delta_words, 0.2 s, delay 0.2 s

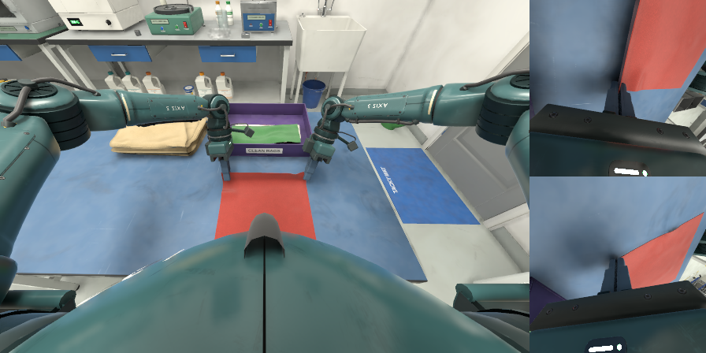R 136 444 356, -27 88 -39, 0 -40 -92, 2. L -120 443 353, 6 91 -41, -1 -41 -91, 2. Base. Head 0 52. Camera 466, 0 78 62, 100 0 0

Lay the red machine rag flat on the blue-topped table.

R up 1 away 1 tipaway 1 ccw 1 tipright 1 open 14 L up 1 away 1 tipaway 1 open 14 B500500500 E499500
